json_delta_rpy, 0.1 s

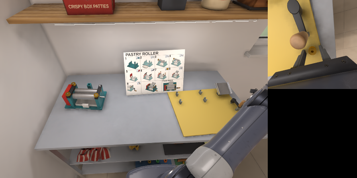R 424 -548 27, 1 0 -100, 6 -100 0, 46. Base. Head -3 46. Camera 21 147 718, 69 -3 -72, -5 -100 0

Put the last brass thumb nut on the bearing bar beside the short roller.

{"arm": {"position": {"x": -0.2, "y": -0.4, "z": -0.1}, "grip": 0.06}}
